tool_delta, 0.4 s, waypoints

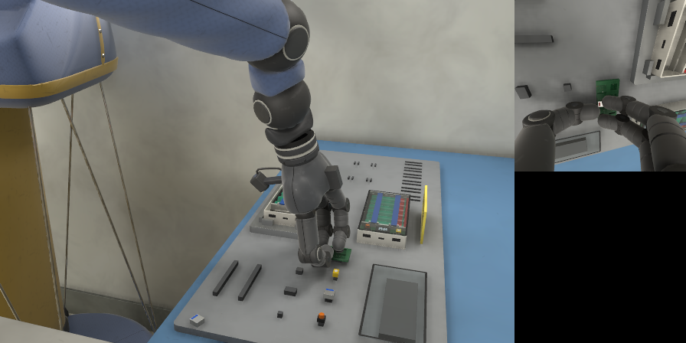R 114 405 703, 31 94 12, 36 -23 90, 0, tips 0 -12 158, 15 12 161, -15 7 159. Base. Camera 433, 0 36 93, 100 0 0

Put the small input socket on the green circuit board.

R500500502511510500500t500502500i500494497m500501500 B500500500
